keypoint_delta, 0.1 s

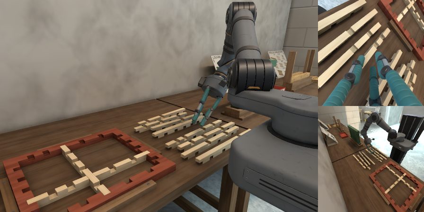R 163 326 826, -49 74 -47, -54 -68 -50, 31. Base. Camera 397, 0 31 95, 100 -1 0

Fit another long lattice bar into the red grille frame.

R501507500501500500501500500
